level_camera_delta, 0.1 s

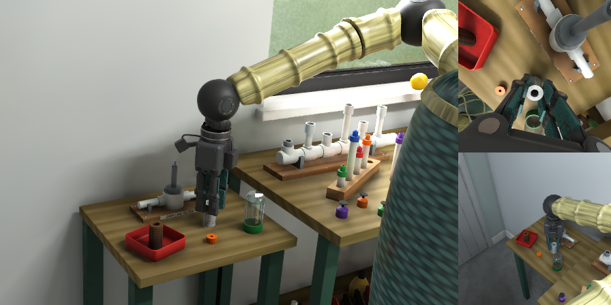R 3 593 1216, -1 100 0, 38 0 92, 25. Camera 646, 3 36 93, 100 -7 0

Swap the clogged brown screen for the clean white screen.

R500486499500500500495
